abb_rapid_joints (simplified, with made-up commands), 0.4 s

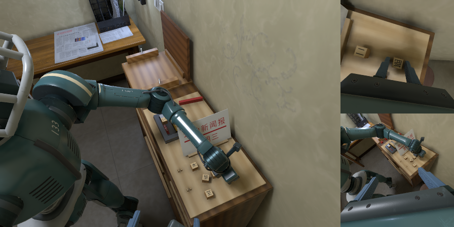R joints 71 42 -41 101 -65 89 -28, 429 -96 1230, -10 76 -64, 99 5 -10, 110. L joints 62 27 -78 73 -138 78 84, 600 210 877, 35 24 -90, 56 -83 0, 40. Torso joints 471. Base. Camera 497 -215 1697, -18 65 -74, 98 17 -8
T_ROB_R: MoveAbsJ [71.0,41.7,-40.7,101.2,-64.8,89.0,-28.3], v10, fine, tool0;
T_ROB_R: g_MoveTo 110.0;
T_ROB_L: MoveAbsJ [62.4,27.3,-78.5,72.6,-138.4,77.5,83.6], v10, fine, tool0;
T_ROB_L: g_MoveTo 39.8;
Set_torso [471.2];
Set_base [0.0,0.0,0.0];

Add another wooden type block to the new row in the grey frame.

T_ROB_L: g_MoveTo 0.0;
Set_base [0.1,-0.2,0.0];
